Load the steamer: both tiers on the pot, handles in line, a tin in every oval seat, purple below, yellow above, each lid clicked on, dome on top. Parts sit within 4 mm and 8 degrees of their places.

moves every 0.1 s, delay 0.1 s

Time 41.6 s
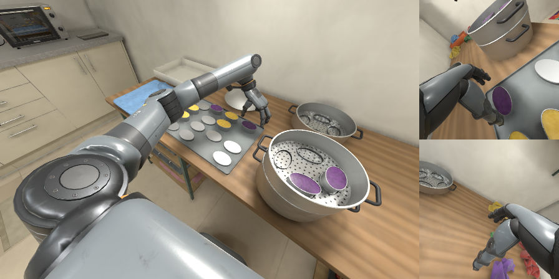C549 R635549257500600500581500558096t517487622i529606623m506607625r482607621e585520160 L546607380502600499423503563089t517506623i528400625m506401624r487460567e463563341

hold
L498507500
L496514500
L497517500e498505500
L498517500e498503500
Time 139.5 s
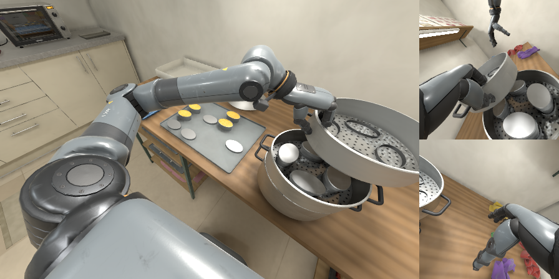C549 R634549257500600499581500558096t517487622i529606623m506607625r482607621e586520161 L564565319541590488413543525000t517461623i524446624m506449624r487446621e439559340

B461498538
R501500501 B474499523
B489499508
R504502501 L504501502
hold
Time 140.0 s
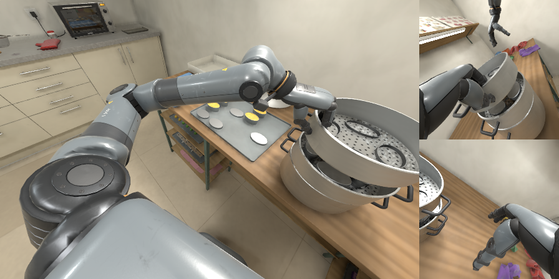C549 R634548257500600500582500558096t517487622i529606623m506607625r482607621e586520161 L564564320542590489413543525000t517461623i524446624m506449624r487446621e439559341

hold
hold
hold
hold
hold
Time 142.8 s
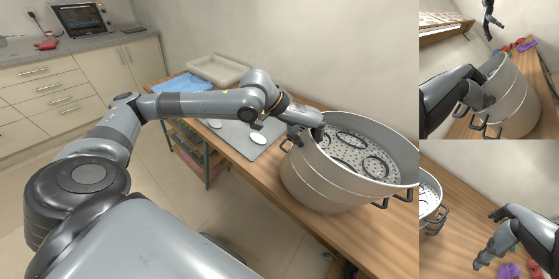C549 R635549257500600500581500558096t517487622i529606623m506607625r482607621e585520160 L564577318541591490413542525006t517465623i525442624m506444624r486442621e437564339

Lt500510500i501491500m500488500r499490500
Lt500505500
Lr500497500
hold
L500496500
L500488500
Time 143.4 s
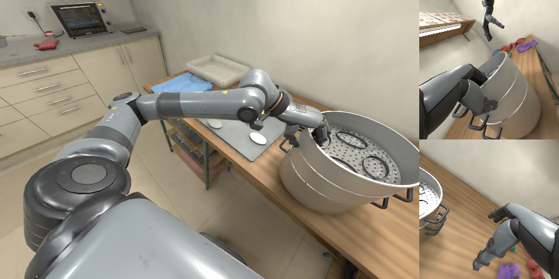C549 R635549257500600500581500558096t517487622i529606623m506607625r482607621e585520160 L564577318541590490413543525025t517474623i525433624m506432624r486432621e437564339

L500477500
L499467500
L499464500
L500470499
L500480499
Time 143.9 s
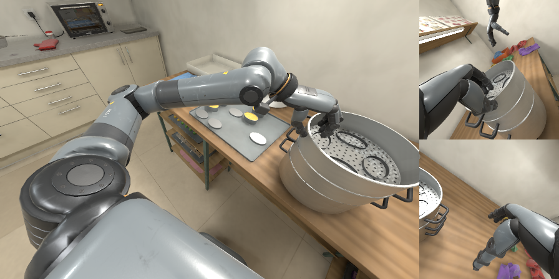C549 R635549257500600500581500558096t517487622i529606623m506607625r482607621e585520160 L564563318542590490413543525025t517474623i525433624m506432624r486432621e439559341

L500490500
hold
hold
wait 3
L500501500
hold
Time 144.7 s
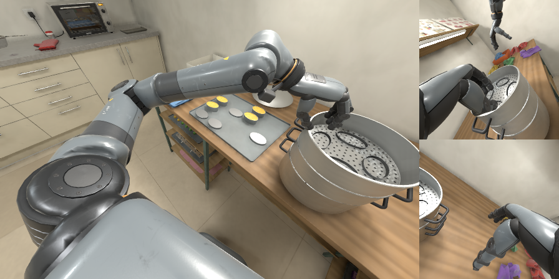C549 R635549257500600500581500558096t517487622i529606623m506607625r482607621e585520160 L564558318541590490413543525025t517474623i525433624m506432624r486432621e440556341

L500501500
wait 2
Li500499501
Lt500507501i501491502m500496501r500503498
Lt499520502i502477502m500484502r501517488
Lt500532500i503471500m500470502r502525471
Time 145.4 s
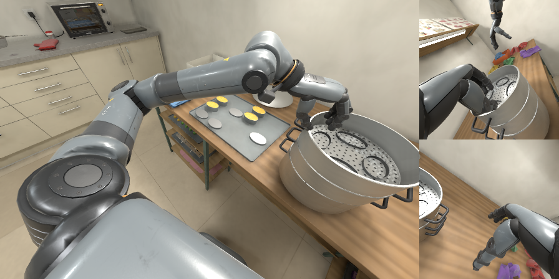C549 R635549257500600500581500558096t517487622i529606623m506607625r482607621e585520160 L564558318541590490413543525028t517475624i526430625m506432625r486433621e440557341

Lt500532498i503473498m500467500r501524456
Lm500475497r500511459
Li501491497m500488497r500502476
Lr500499490
Lm500499500r500500497
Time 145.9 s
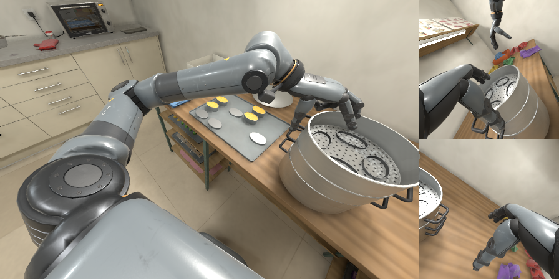C549 R635549257500600500581500558096t517487622i529606623m506607625r482607621e585520160 L564558318541590490413543525096t517512622i529397624m506394624r487460569e440557341

L498500502t500497501i500502500m500505500r500500498
L492501509501501501500t500496501i500503500m500506500
L485503518501503503500
L477506528501505505500t500497501i500499499m500503500
L472510534502506507500t500495502i501495499m500502501
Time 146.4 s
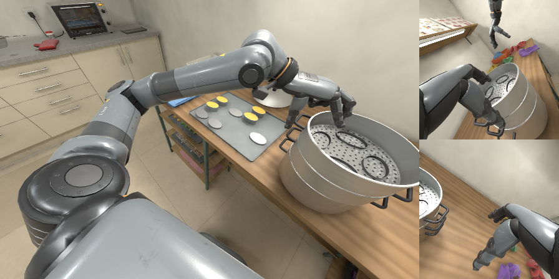C549 R635549257500600500581500558096t517487622i529606623m506607625r482607621e585520161 L561559322539591490413541527091t517509623i528404626m506399624r487460567e437556341

L470513536502507507500t500498500i501493498m500501500
L470517536502507507500t500498500i501494498m500502500e487501496
L471521536503507507500t500494501i500499500m500504500r500500498e490499497
L472523535503506507500t500501500i500498499m500499500r500501500
L472526533503506507500m500499500r500500501
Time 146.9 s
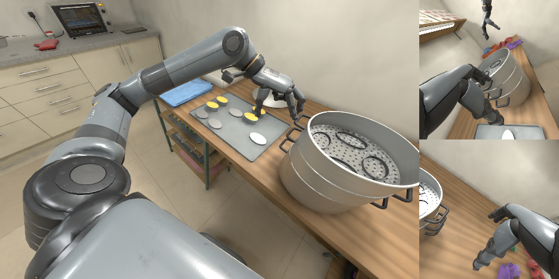C549 R635549257500600500581500558096t517487622i529606623m506607625r482607621e585520160 L543569343526596490413528541084t517503624i528402626m506403624r487460566e429557338

L473528532503506507500i500499499m500498500r500500501
L474530532503505506500
L475530531503505506500
L475531531503506506500
L475532531503506506500
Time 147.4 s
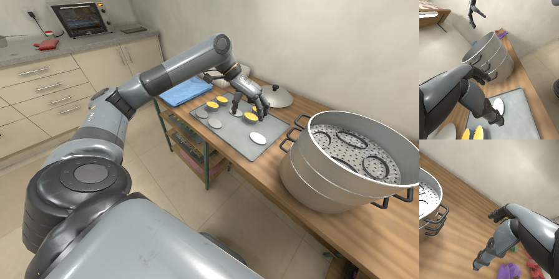C549 R635548257500600500581500558096t517487622i529606623m506607625r482607621e585520160 L529583359515599492415517550089t517506624i528401625m506401625r487460567e427560337

L475532530503505506500
L475531529504505505500e503501501
L476530529504505505500
L479525526503504505500
L485519519502503503500
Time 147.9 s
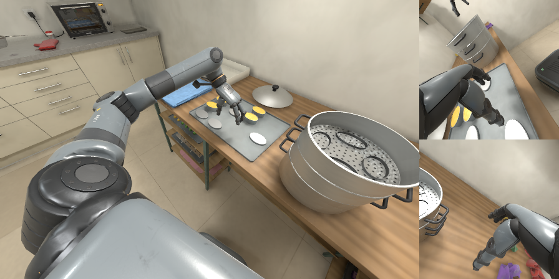C549 R635549257500600500581500558096t517487622i529606623m506607625r482607621e585520160 L515601375505600497420506559089t517506624i528400625m506401625r487460567e429563337

L490512512502502502500
L495506504
L499501500
hold
hold
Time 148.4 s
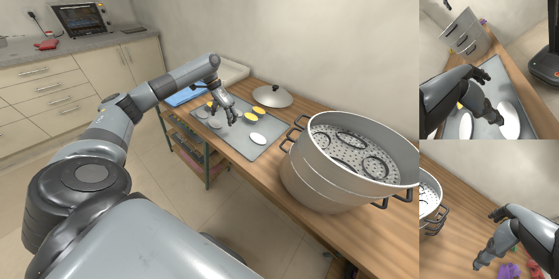C549 R635549257500600500581500558096t517487622i529606623m506607625r482607621e585520160 L510607381501600499422502562089t517506624i528400625m506401625r487460567e431564337

hold
hold
B507500492
B522500478
R502501501 B537499461
L505504504 B544498453
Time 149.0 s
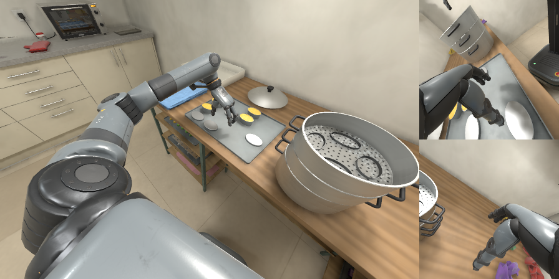C548 R635548257501600500582500558096t517487622i529606623m506607625r482607621e586520161 L511606381502600500422502562089t517506624i528400625m506401625r487460567e432564339

L505503503 B544498454
B534499466
B518500484
R495497496 L494496496
hold
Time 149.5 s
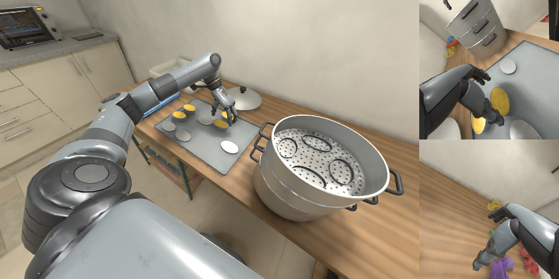C549 R634549256500600499581501558096t517487622i529606623m506607625r482607621e584520159 L510607381501600499422501562089t517506624i528400625m506401625r487460567e430564337

L498499499
hold
hold
hold
hold
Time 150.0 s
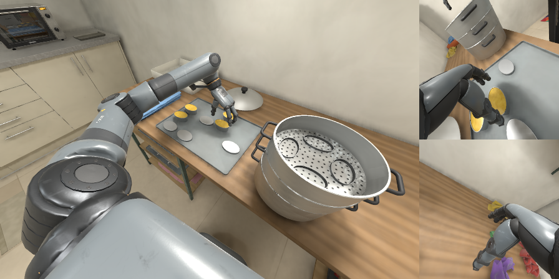C549 R634549257500600499581500558096t517487622i529606623m506607625r482607621e585520160 L510607381501600499422502562089t517506624i528400625m506401625r487460567e430564337

hold
hold
L502508501
L502515501
L501517500
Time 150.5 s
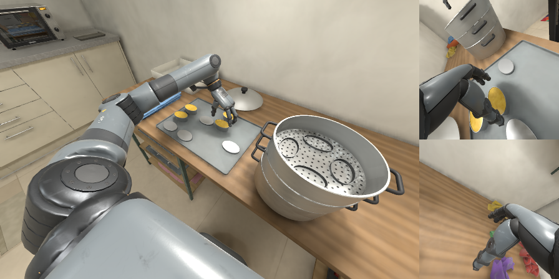C549 R634549257500600500581500558096t517487622i529606623m506607625r482607621e585520160 L510609381501600499422502562089t517506624i528400625m506401625r487460567e431565337

L500517500
L500516500
L500513500
L500508500500500501500
hold
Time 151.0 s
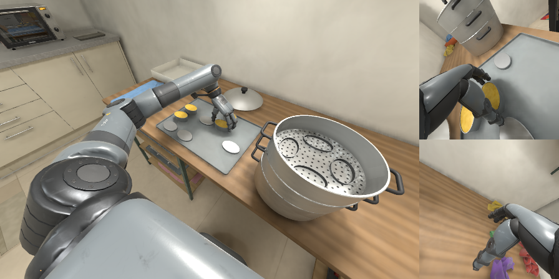C549 R634549257500600500581500558096t517487622i529606623m506607625r482607621e585520160 L511617381501600499422502562089t517506624i528400625m506401625r487460567e432568337

hold
Lt500498500i500502500m500503500
Lt500492500i499508500m500509500
Lt500489500i499511500m500512500
Lt500490500i499511500m500512500
Lt500503500i499509500m500505500
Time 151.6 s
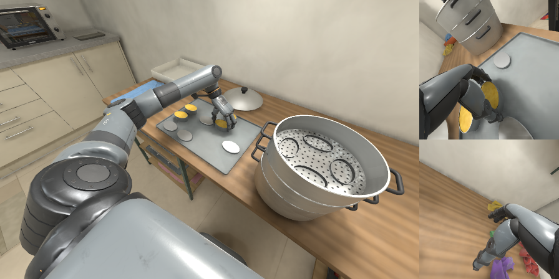C549 R634549257500600500581500558096t517487622i529606623m506607625r482607621e585520160 L511618381500600499422501562071t517498624i527410625m506410625r487460567e432568337

Lt500498500i500499500m500501500
Lt500490501i500499500m500502500r500500498
Lt501482500i500500501m500503499r500500497
Lt500485500i500504500m500505499
Li500507500m500508499r500500497
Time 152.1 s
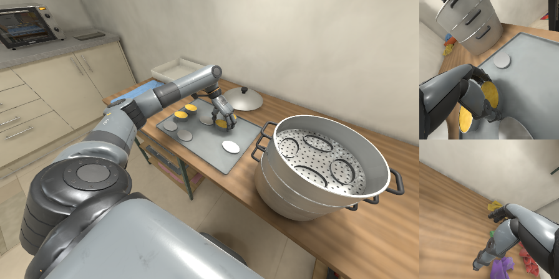C549 R634549257500600500581500558096t517487622i529606623m506607625r482607621e585520160 L511618381501600499422501562070t517495624i528409625m506409624r487460564e432568337

Lt500490500r500500497
hold
Lt501488500r500500497
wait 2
L500499500i500505500r500499497
hold
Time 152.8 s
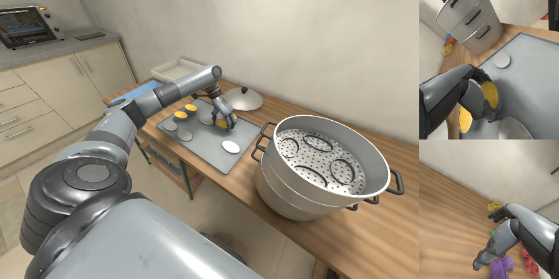C549 R634549257500600500581500558096t517487622i529606623m506607625r482607621e585520160 L511618381500600499422501562069t517497624i527411625m506410624r487460560e432568337

hold
L500489500
L502478498r500499499
L509469491
L517464484
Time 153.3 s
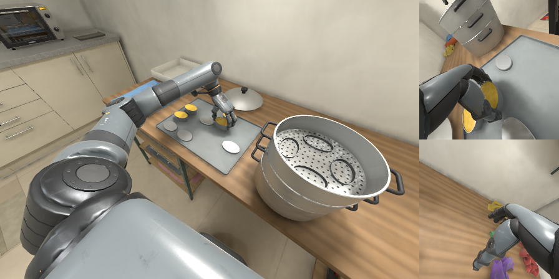C549 R634549257500600500581500558096t517487622i529606623m506607625r482607621e585520160 L511612380500600499422501562069t517497624i527411625m506410624r487458557e432566337

L523461480e504486504
L525459478500499500500e506484505
L525459477
L525460477
L526460476
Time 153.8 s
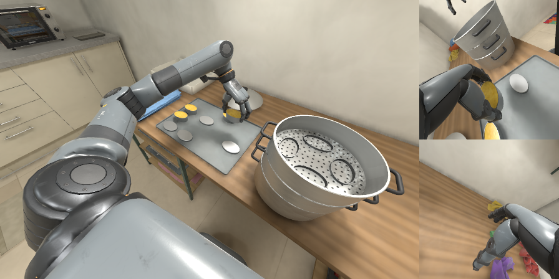C549 R634549257500600500581500558096t517487622i529606623m506607625r482607621e585520160 L523592371500600500421501561069t517496624i527411625m506410624r486458556e434560339

L526460477
L526460477499499500500
L526460477
L526461477
L526464477e521483503
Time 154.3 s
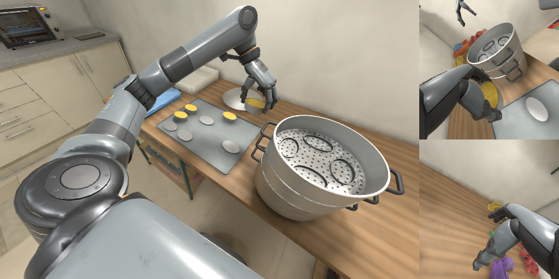C549 R634549257500600499581500558096t517487622i529606623m506607625r482607621e585520160 L539568357500600499421501561069t517496624i527411625m506410624r487458556e447551342

L525474478500499499500e519485502
L526483477e518490500
L531491473
L536495468500499500500
L539498465
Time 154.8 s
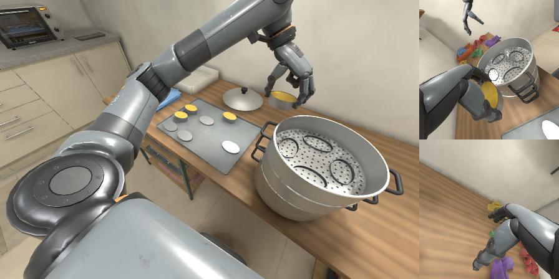C549 R634549257500600500581500558096t517487622i529606623m506607625r482607621e585520160 L552558345501600499420501560069t517496624i527411625m506410624r487458556e457546343

L539499465
L538500467501499499500
L535499469e528492493
L527499475
L519500483
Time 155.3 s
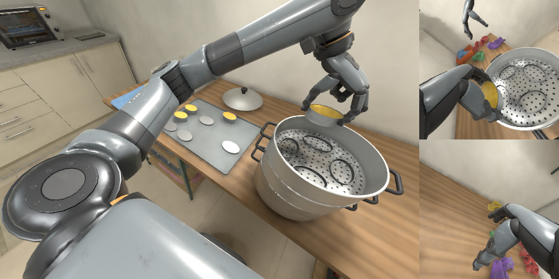C549 R634549257500600499581500558096t517487622i529606623m506607625r482607621e585520160 L575557325500600499419501559069t517496624i527411625m506410624r487458556e476543339

L509500492
hold
hold
hold
hold
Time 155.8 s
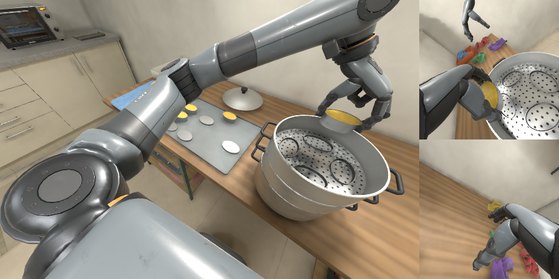C549 R634549257500600500581500558096t517487622i529606623m506607625r482607621e585520160 L578557322501600499419501559069t517496624i527411625m506410624r487458556e478542338

Lt502488501r500499500
L500504500499499500500
L501513500499498499500
L501523501500497499500
L500530501500498499500
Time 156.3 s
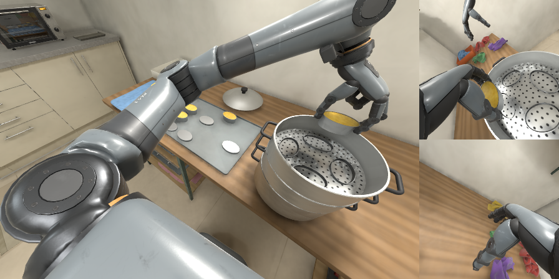C549 R634549257500600500581500558096t517487622i529606623m506607625r482607621e585520160 L579561322502600499418502557070t518497624i527411625m506410624r486457556e476546339

L500530500499499499500
L500526499
L500520499
L500514499
L500509500t500494500i500503500m500504500
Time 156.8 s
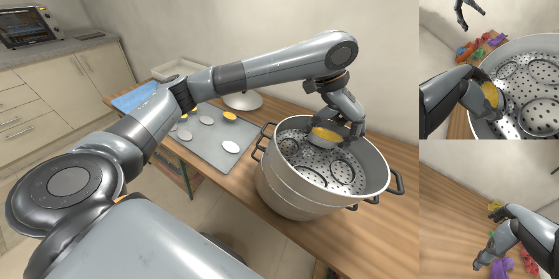C549 R634549257500600500581500558096t517487622i529606623m506607625r482607621e585520160 L579574322503600498417503556070t518497624i527411625m506410624r486457556e474552339

Lt499500500i500501500m500501500e498497501
Lt500501500i500499500m500499500
Lt500502500i500498500m500498500
Lt500502500i500497500m500497500
Lt500503500i500497500m500497500
Lt500507500i501491500m500491500r500502504
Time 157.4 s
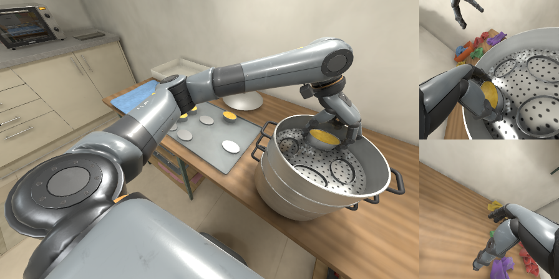C549 R634549257500600500581500558096t517487622i529606623m506607625r482607621e585520160 L579576322503600498417503556074t518499624i528409625m506408624r486457556e473552340

Lr500503506
Lt499504500r500503507
Li500499500r500501506
Lr500500504
hold
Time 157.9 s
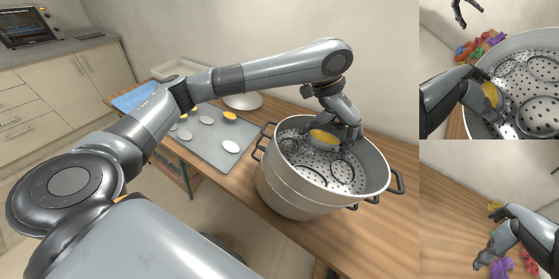C549 R634549257500600500581500558096t517487622i529606623m506607625r482607621e585520160 L579576322503600498417503556090t517506624i528400625m506400624r487460564e473552340

Lr500500502
Lr500500501
hold
L500495500
L500485500
L499473500
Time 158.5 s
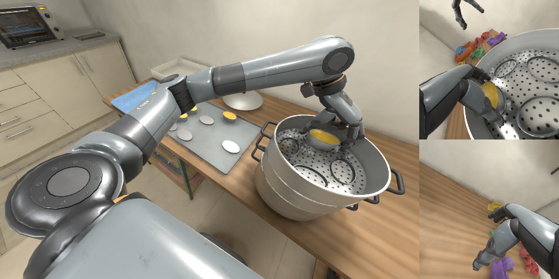C549 R634549257500600500581500558096t517487622i529606623m506607625r482607621e585520160 L579575322503600498417503556090t517506624i528400625m506400624r487460567e473552340

L497464501
L490466506i500501500m500501500
L479478513500499501500
L468490520
L459497525500499500500
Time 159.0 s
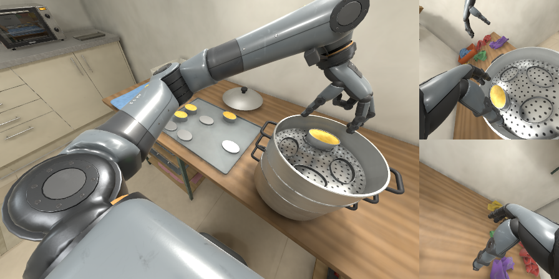C549 R634549257500600500581500558096t517487622i529606623m506607625r482607621e585520161 L570560328502600498416503555089t517506624i528401625m506400624r487460567e468546341

L455500527500499500500
L454502528e458503504
L455503528500499501500
L455505528
L456508528
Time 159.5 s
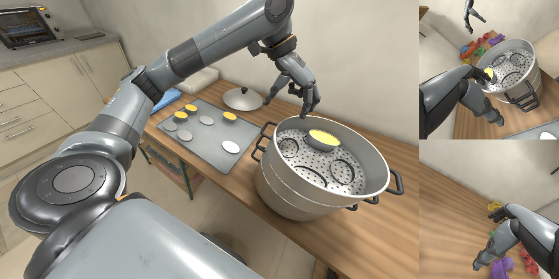C549 R634549257500600500581500558096t517487622i529606623m506607625r482607621e585520160 L546562343502600499415503553089t517506624i528401625m506401624r487460567e446549342

L456511528500499501500
L456514527
L457516526e467504491
L458519526500499501500e469502490
L459522526e471502489
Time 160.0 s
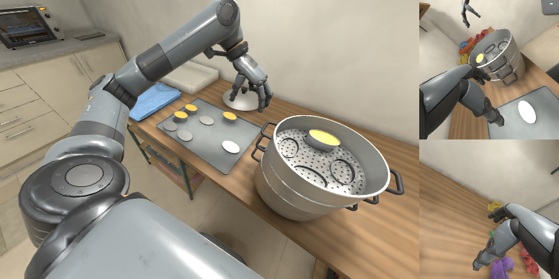C549 R635549257500600500581500558096t517487622i529606623m506607625r482607621e585520160 L524568356502600499415502552089t517506624i528401625m506401624r487460567e431552339

L460523526
L460523525500499500500
L460524525
L460523525500499501500
L460523525
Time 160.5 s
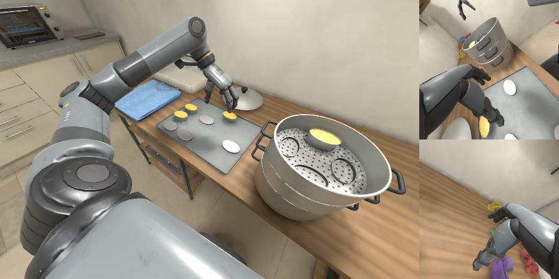C549 R635548257500600500581500558096t517487622i529606623m506607625r482607621e586520161 L500582371502600499414502550089t517506624i528401625m506401624r487460567e414553331

L460523525500499501500
L460523525e490499493
L460523526
L460523525500499500500
L460524525
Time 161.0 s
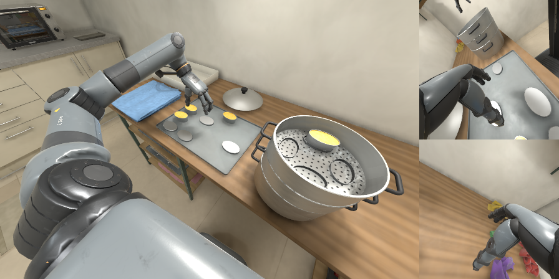C549 R634549257500600500581500558096t517487622i529606623m506607625r482607621e585520160 L478595385502600498413502549089t517506624i528401625m506401624r487460567e409556328

L461523525501499501500
L462522524
L468519520
L477514515500499501500
L486508509
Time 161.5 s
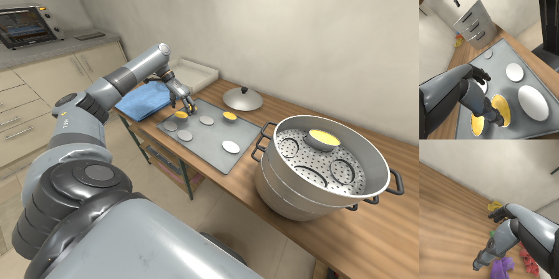C549 R635549257500600500581500558096t517487622i529606623m506607625r482607621e585520160 L459606396501600498412502548089t517506624i528401625m506401624r487460567e412559329

L494502503
hold
hold
hold
L500507503501500500500
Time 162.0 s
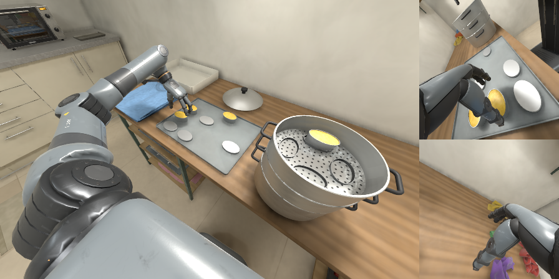C549 R634549257500600500581500558096t517487622i529606623m506607625r482607621e585520160 L457607397501600499412501548089t517506624i528401625m506401624r487460567e412559329

L500514505
L500517504
L500516502e503504502
L500516501e501503499
L500513500e501503500
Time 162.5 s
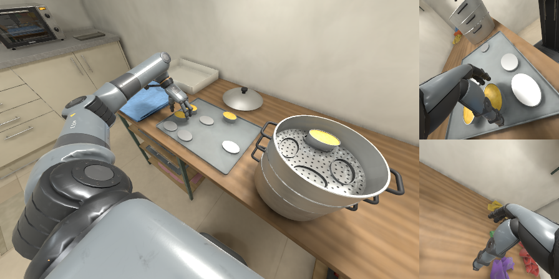C549 R635549257500600500581500558096t517487622i529606623m506607625r482607621e585520160 L457615399501600499412501548089t517506624i528401625m506401624r487460567e414562330

L500508500
L500503500
hold
Lt500498500i500503500m500503500
Lt500493500i499509500m500509500
Lt500489499i499512500m500512500
